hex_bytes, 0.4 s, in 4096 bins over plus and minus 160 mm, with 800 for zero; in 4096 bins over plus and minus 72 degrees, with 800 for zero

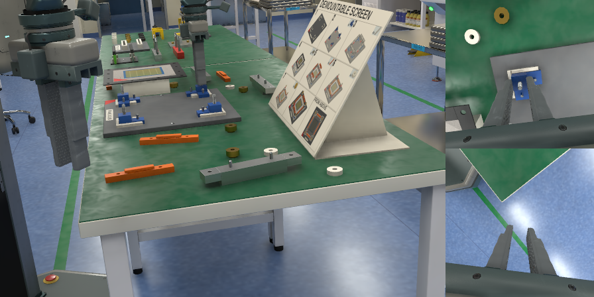R -232 255 733, 0 100 0, 82 0 -57, 26. L -86 329 1549, 0 100 0, 19 0 -98, 26. Base. Camera 385, -2 33 94, 100 7 0

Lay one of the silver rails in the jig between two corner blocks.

800800800800800800CB29FE7CF6388067FD5C0A40800800800
